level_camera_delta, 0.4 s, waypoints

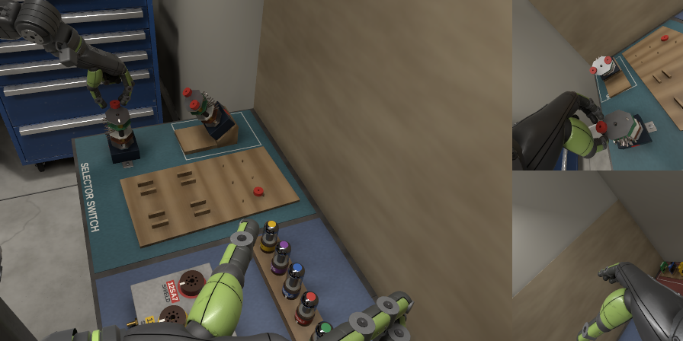R 63 247 162, 56 14 82, 83 -6 -55, 96, tips 15 -12 123, 21 106 124, 4 106 125, -13 107 122, -28 104 102. L -278 553 781, -1 100 0, -83 -1 -55, 28, tips 14 -25 124, 24 -68 125, 7 -69 126, -10 -40 66, -21 -39 59. Base. Camera 684, 6 69 72, 100 -9 0

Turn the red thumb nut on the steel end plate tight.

R500500500 L503502501501406499499t500500500i500500500m500500500r500500500l500499499 B500500500
